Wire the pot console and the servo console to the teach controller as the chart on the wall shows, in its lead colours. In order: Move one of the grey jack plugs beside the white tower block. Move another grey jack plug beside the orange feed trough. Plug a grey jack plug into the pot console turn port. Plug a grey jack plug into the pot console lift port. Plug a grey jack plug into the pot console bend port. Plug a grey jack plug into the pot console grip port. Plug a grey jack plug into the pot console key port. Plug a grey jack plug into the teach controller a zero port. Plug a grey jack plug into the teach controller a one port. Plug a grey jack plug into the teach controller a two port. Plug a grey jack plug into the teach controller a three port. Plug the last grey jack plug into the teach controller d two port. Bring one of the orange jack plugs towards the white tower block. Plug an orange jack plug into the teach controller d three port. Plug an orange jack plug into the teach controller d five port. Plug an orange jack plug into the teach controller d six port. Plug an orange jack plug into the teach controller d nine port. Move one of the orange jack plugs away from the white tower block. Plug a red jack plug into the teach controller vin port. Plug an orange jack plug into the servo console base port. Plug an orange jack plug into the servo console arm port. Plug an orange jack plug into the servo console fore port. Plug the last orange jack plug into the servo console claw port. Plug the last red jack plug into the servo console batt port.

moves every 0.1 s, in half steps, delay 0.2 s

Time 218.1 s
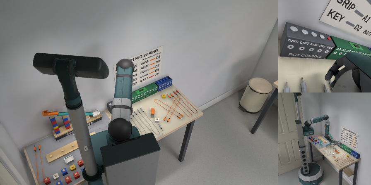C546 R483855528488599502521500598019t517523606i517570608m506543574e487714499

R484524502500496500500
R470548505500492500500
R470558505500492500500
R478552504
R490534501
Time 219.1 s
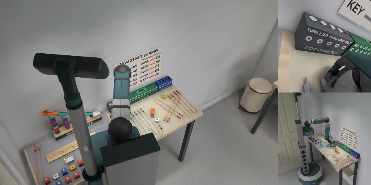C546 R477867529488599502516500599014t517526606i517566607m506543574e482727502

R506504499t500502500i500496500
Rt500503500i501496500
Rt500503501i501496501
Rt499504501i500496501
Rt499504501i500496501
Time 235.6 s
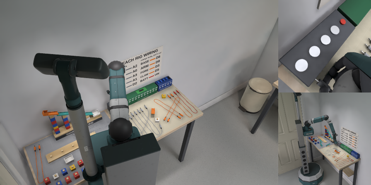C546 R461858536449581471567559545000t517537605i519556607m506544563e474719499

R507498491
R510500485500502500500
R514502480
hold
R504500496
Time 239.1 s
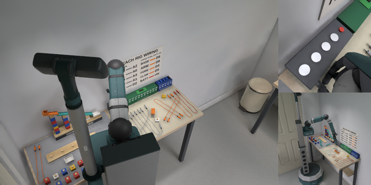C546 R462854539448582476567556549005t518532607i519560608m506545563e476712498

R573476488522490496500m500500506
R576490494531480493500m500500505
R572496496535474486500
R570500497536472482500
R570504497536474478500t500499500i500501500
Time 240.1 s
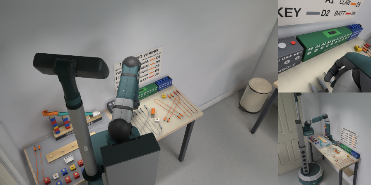C546 R497850536474596507552508585012t518528607i518567608m506543574e498712496

hold
hold
hold
hold
R481510514500496500500
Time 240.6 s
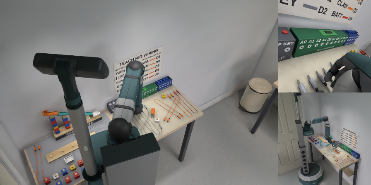C546 R502855536479597512550500586012t518528607i518567608m506543574e500716497

R461522530500490500500
R446532544500486500500
R443534546500486500500
R457534533500490500500
R476532517
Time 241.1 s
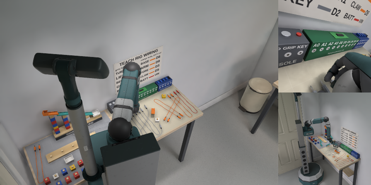C546 R491861545478597509542501591012t518528607i518567608m506543574e494723500

R492528503
R501522494
R509512487502502500500
R514504482502504500500
R518502478500504500500
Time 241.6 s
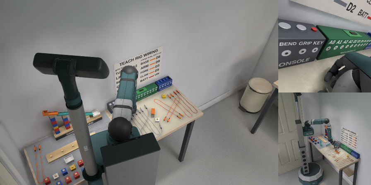C546 R491867544478597510542500591012t518528606i518567608m506543574e492729502

R518502478500504500500
R518502478500504500500t499499500
R516502480500504500500t499504500i500495500
R511502487500504500500
R507504493i500495500
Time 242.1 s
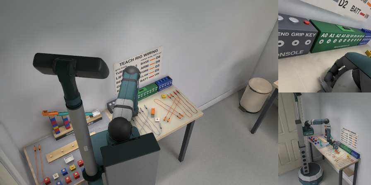C546 R495867540478597511545500590011t518529606i518566608m506543574e495729501

R506504495i501495500
R506504495t500501501
Rt499501501i500496501
Rt499499501i499500501
Rt499504498i500496498m500500499
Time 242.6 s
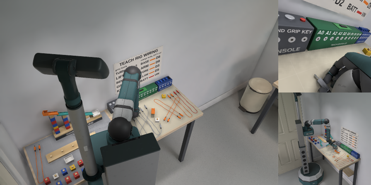C546 R496867538479597511546500589003t519533606i519559608m506543574e496729501

Rt500510495i502490494m500500497
Rt501514492i503486491
Rt502512494i503488493m500500497
Rt502513494i503487493m500500497
Rm500500497
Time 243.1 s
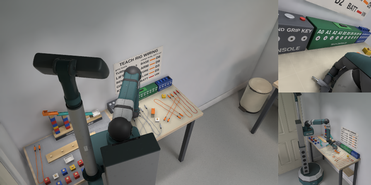C546 R496867538479597511546500589000t518536604i519556606m506543571e497729501

Rt502513494m500500497
R500500500m500500497
R500498500
Rm500500497
R500498500t502509496i502490495
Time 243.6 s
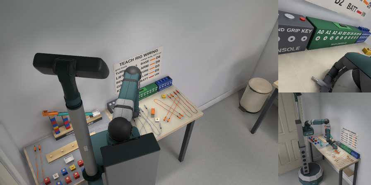C546 R496867538479597511546500589000t517536605i519556607m506543566e497729501

R500496500t501505498i501494497m500501497
R500490500t501504498
R500468500i501494497m500501499
R498442500498502502500
R490420497495506507500
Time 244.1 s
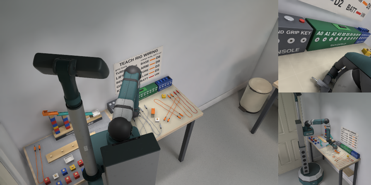C546 R496864538479597511546500589000t517535605i519556607m506544563e496726500

R479418492491510513500
R467438489484518522500t502507497i502493496
R457466489477528529500t502509496i502491495
R453486489471534529500t502510495i502490494
R452496487471536527500t502512494i502489493
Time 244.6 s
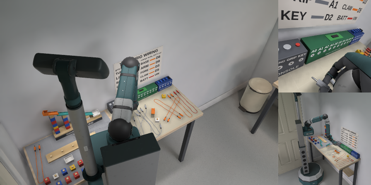C546 R489847536465594505556516581000t518536605i520556607m506545563e492707495

R450500487470536523500t502513493i502487492
R451508489470536521500t502514493
R449524493471532515500t502515493i503486492
R450540501479522510500
R460546516488510505500
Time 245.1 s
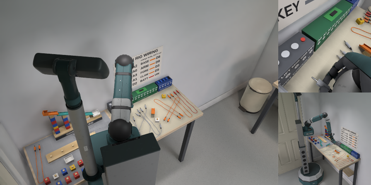C546 R476849533447585496571547551000t518536605i519556607m506545563e484706495

R471544525494500503500
R484526518
Rt503512493i503487492
R502500500502500500500t502508496i502491495m500501499
R502500500t502506498i501493497
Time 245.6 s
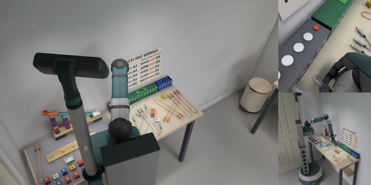C546 R469857536445583493572552546000t518536605i519556607m506545563e480714499

hold
Ri501493496
Rm500500501
hold
R497500506504494500500
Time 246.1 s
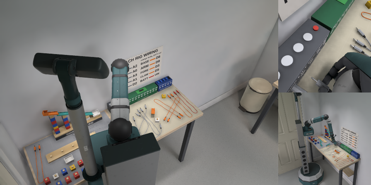C546 R469857536445583493572552546000t518535606i519556608m506545562e480715499

R493500513508488497500
R490500517506488497500
R488498517504492498500
R488498517502494500500
R490500515
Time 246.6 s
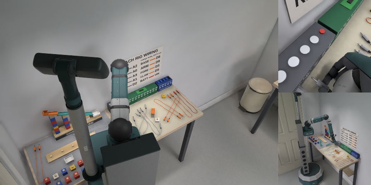C546 R467857540446584493569549553000t518535606i519556608m506545563e479715499

R493500511
Rt501508496
Rt502510495i502491495
Rt502511494i502489494
Rt502513492i503487492
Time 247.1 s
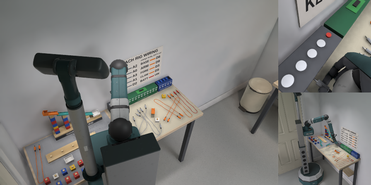C546 R466857542446584492568549554000t518536606i519556608m506545563e478716499

R497498506t502515492i503486491
R493498511500502502500t502515492i503485491
R492498515500504502500
R492498517i503485490
R492498515500500500500
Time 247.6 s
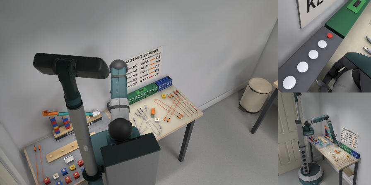C546 R465857543446584493569549553000t517537606i519556608m506546563e477717499

R493498513
hold
hold
R498498504
R502498498t503511494i502488493
Rt501504498i501496498
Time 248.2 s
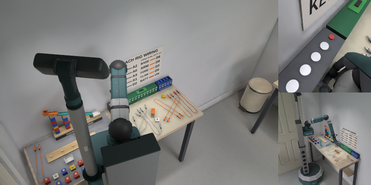C546 R465857544446584492569550552000t517537606i519557608m506546563e477717499

R504496500500500500500t499499500i499501500
R512484499500502500500t499497500i499503500
R523470493500506500500t499495500i499504499
R542452481502508500500t500492500i499508499m500499505
R557446468504506498500t500495501i499506500m500498507
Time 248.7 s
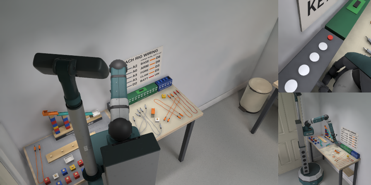C546 R466855543446584493570549552002t517535606i519559608m506546563e479714498

R565462465513490493500t500497501i499504500m500498507
R565484467523474486500t500498501m500500506
R563496471528466479500t500499500i500501500m500500505
R562500473529462473500t500499500i500501500
R561510471529462469500
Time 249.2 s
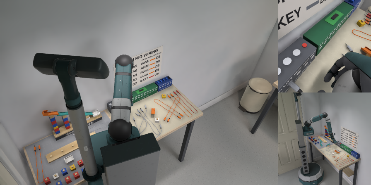C546 R482846536452588500568537563011t517528607i517566608m506544572e489704495

R559522472527466467500
R554536474523476471500
R542544479516484478500
R525532487509492487500
hold
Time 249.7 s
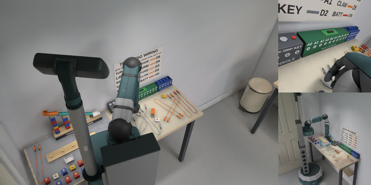C546 R498853529477597511551502586012t517528607i517567608m506543574e499714497

hold
hold
R500516498503508506500t500499500i500501500
R497532494507516511500t500498500
R495540492509518513500
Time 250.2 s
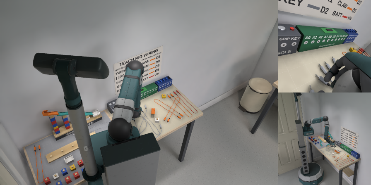C546 R499855528479597512550500587012t517528607i517567608m506543574e500717498

R497540494507516513500t500499500
R498538496505510510500
R500530498502504504500
R500522500
R500514504t500505500i500495500
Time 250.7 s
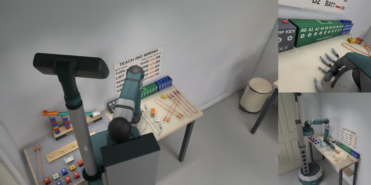C546 R498864527471593521561501579014t517526607i517567608m506543574e500729500

R500508502
Ri500495500
R504506498i501495500
R504504498500502500500i501495500
R504504498t499502500i500495500
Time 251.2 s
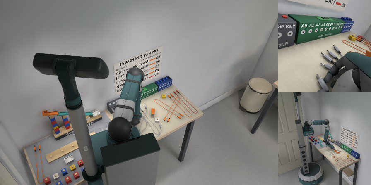C546 R498867528471593522561500579007t518530606i518562608m506543574e500731501

R502504498t499503500i500495500
Ri500495500
Rt500504498i501496498m500500499
Rt501510495i502491494m500500497
Rt501515492i503487491
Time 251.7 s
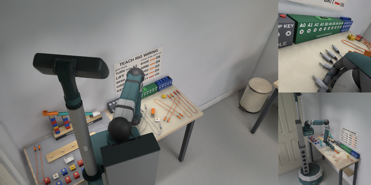C546 R499867528471593522561500579003t518532606i518557608m506543574e501731500

Rt501513493m500500497
Rt502514494i503486493m500500497
Rm500500497
R500500500m500500497
R500500500m500500497
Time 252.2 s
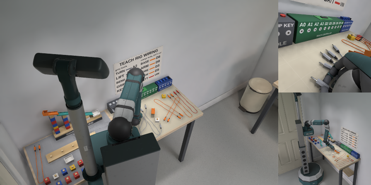C546 R499867527471593522561500579000t517536604i519556606m507544569e501731500

hold
R498498500i503486491m500500497
R498496500
R500488500t502511495i502488493m500500497
R500466500t502507497i502492495m500501498
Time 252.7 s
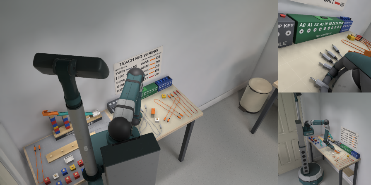C546 R499866527471593522561500579000t517535605i519555607m507544565e501731500

R496442500498502502500t502505498i501494496
R483428508495504509500i499494496m500501499
R469434513488510517500
R458458521481520526500t502507497i501492495
R450482523475528533500t502509496i502490495
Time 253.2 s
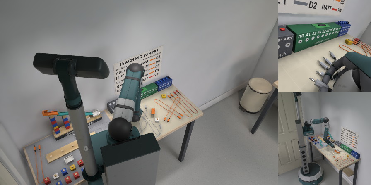C546 R497854528468593520563505577000t518535605i519556607m507545563e498715498

R446494524471532531500t502511494i502489493
R446502524471530527500t502512494i502487492
R446510526472526521500t502514493i502486491
R449518532479518514500
R457530535489508507500t503514493
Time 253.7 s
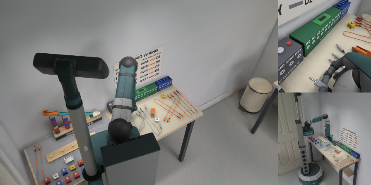C546 R481851535447584510575541552000t518535605i519555607m507545562e488709497

R471536531496500502500
R486524520
R497508506500498500500i503487492
R500498500t503509495i502491494
Rt502505498i501495497
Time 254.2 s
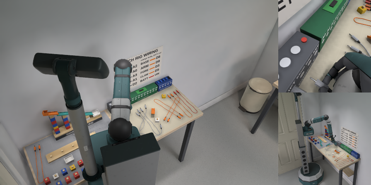C546 R475857541444583507575546548000t518535605i519555607m507545562e484716499

hold
hold
Ri501494496
hold
R498502504500492498500
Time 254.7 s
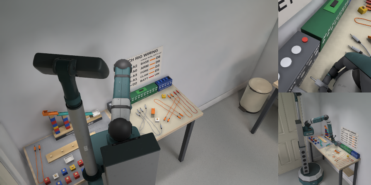C546 R475857541444583507575546548001t519535606i519556607m507545562e484716499

R497502510501482494500
R494502515501480494500
R490502517502486496500
R490500517500492498500
R490500515
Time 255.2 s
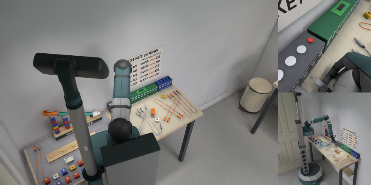C546 R474857543447585501570543557001t519535606i519556607m507545562e483717499

R493500509
R496500504i501493496
Rt502508496i502491495
Rt502510496i502490494
Rt502512495i503488493
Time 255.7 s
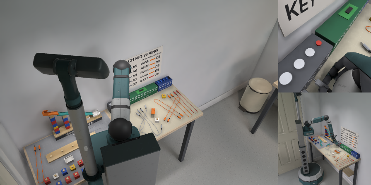C546 R472857545447585500569543557001t519535606i519556607m507545562e482717500

R495500507500502500500t502513494i503487492
R491498513500504502500t502514493i503486491
R492498515
R492498515
R492498515500500500500
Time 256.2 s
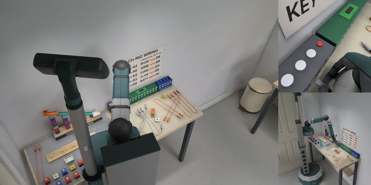C546 R472857546446584501570544556000t518536605i519556607m507545562e481718500

R491498513
hold
hold
hold
hold
